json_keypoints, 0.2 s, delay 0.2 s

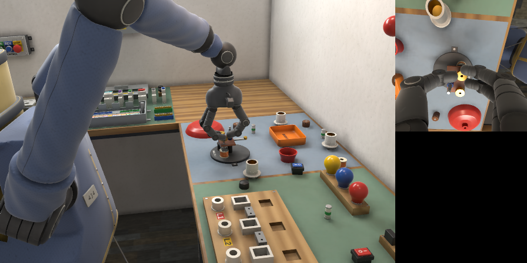R 558 98 77, 0 -1 -100, -99 -13 1, 8, tips 0 -18 159, 15 8 159, -15 18 160. Base. Camera 509 -975 571, -3 92 -40, 100 1 -4
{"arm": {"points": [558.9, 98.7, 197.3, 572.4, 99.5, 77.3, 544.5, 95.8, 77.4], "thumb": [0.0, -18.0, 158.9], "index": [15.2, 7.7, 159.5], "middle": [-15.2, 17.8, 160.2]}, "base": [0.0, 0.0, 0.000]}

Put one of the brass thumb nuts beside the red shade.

{"arm": {"points": [598.5, 103.3, 247.4, 607.9, 104.7, 127.4, 588.3, 100.7, 127.5], "thumb": [0.0, -13.3, 156.7], "index": [15.2, 6.6, 159.1], "middle": [-15.2, 11.7, 157.1]}, "base": [0.2, 0.0, 0.000]}
